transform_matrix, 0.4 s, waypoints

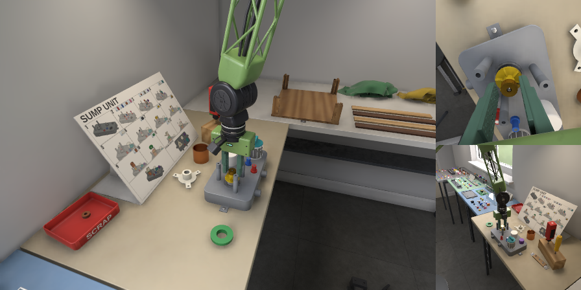R 749 14 75, 0 0 -100, 96 27 0, 32. Camera 387 480 546, 56 -63 -53, -75 -66 -2
matrix: -0.274 0.962 0.000 0.749 0.962 0.274 0.002 0.014 0.002 0.001 -1.000 0.075; gripper: 0.032

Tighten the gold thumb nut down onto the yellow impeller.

matrix: -0.792 0.611 -0.002 0.749 0.611 0.792 0.002 0.014 0.003 0.000 -1.000 0.075
